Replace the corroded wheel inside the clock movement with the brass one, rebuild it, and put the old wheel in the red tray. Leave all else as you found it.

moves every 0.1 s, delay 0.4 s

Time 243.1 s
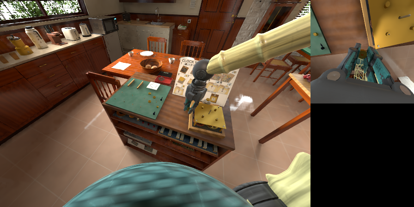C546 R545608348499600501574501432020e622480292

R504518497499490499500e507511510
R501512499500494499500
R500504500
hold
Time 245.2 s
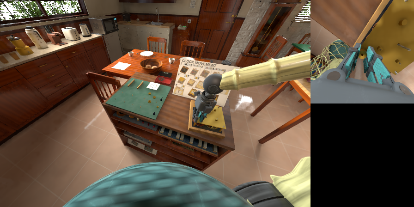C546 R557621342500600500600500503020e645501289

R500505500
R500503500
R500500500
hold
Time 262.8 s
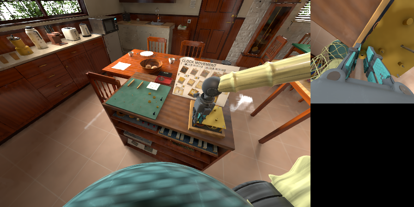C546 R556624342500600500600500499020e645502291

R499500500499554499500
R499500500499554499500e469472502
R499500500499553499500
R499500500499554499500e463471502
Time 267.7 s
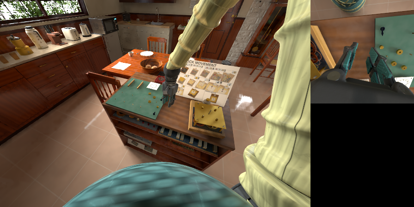C546 R513621375501600500423501564036e544465310

R465507527501475501500
R471508523500479501500
R478511518500482501500
R484515513501485501500
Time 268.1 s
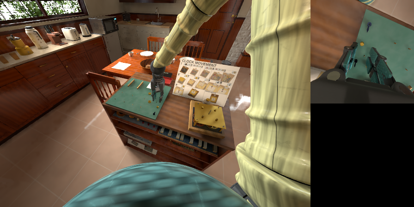C546 R495625389501600500403501526036e543475324

R491519507501489501500
R496520502501492500500
R499513500500496500500
hold
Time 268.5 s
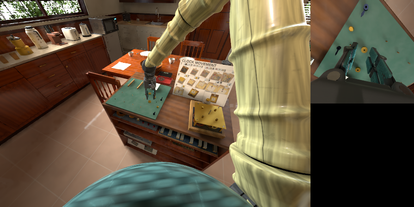C546 R484629398500600499400500495036e541485335

R500500499
R500500499
R500502500501500500493
R500510500
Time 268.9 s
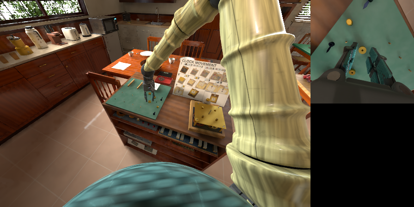C546 R482635399500600499401500485036e539491339

R500518498
R500518499
R500512500
R500505500
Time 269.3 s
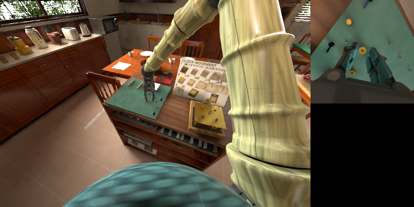C546 R482636399500600500401500485031e539491339

hold
hold
R500500500500500500483
hold
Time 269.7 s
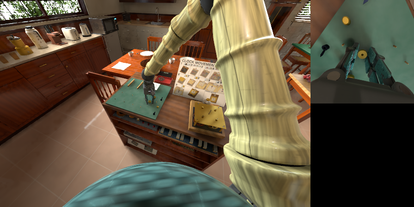C546 R482643399500600500401500485029e536494342

hold
hold
hold
hold
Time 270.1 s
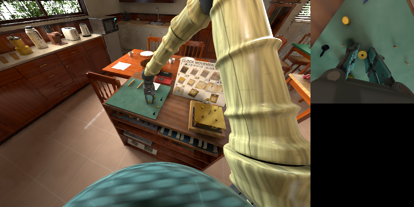C546 R482643399500600500401500485021e536494342

R499489499500498500500e509496498
R501477499500495500500e516490494
R510471497500488500500e525486491
R520471495499481500500e536487490
R533478491499475500500
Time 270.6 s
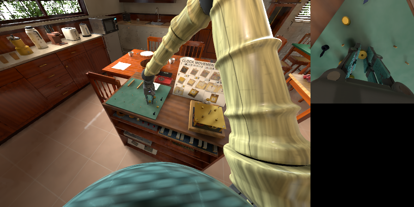C546 R482643399500600500401500484020e536494342

R544485488499472501500
R549488486500470501500
R551487486500469500500e563498487
R551487486500469499500e564502485
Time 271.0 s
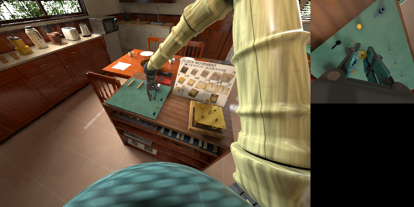C546 R488630398500600500407500463020e547489339

R550488487499470499500
R550488486499470499500
R550487487500470500500
R550488486500470500500e562513473
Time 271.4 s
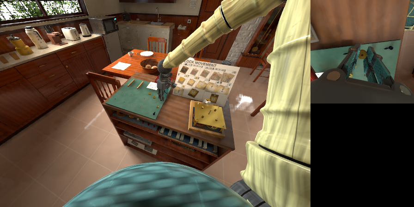C546 R510625392499600501433500426020e573487333

R551488486500469499500e561516470
R551488487499469499500e558517468
R551487487499470499500e556520466
R550488486500470499500
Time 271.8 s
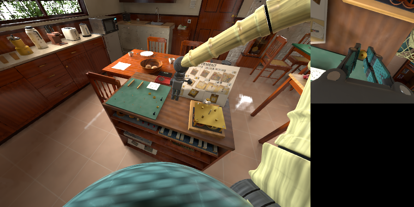C546 R532620386499600501473500404020e601489324

R551488486500470499500
R551488487499470499500e548528460
R551488487499469499500e547533459
R551488487500469499500e543535458
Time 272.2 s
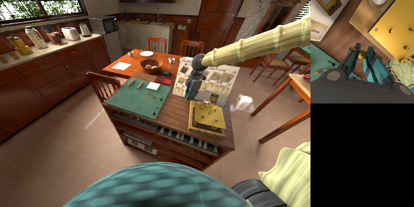C546 R554614380499600500519501402020e628497309

R549488487500470499500e538536460
R544489488499473499500e532536465
R539491490499477499500e525535471
R530498493499482499500e521539481
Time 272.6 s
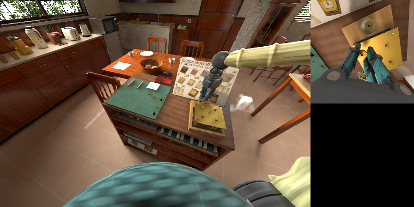C546 R577609375499600501561501421020e650510291

R521506495499485499500e519544489
R512515497500489499500e513540497
R505519498500492499500e508531501
R501512499e504518502
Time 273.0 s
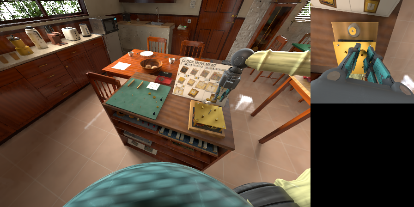C546 R595605370499600501586501450020e665527275

hold
R499499499500500500500
hold
R500501500500499500500
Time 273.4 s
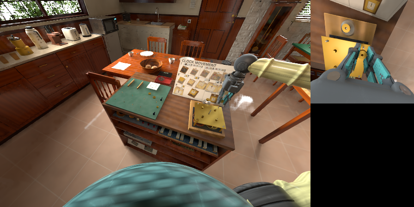C546 R600612369500600500593500464020e671545272

R501510499500496500500e502513501
R502519497500493500500e506526498
R502521497500495500500e505526499
R501518499e503520501
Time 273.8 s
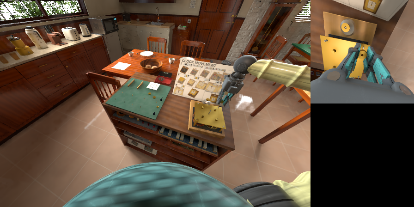C546 R600612369500600500593500464020e672547272

R499510500
hold
hold
hold
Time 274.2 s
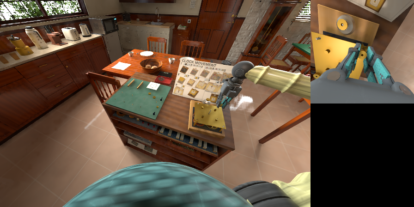C546 R601619368500600500596500471020e673555272

hold
hold
hold
R499500499e501504499
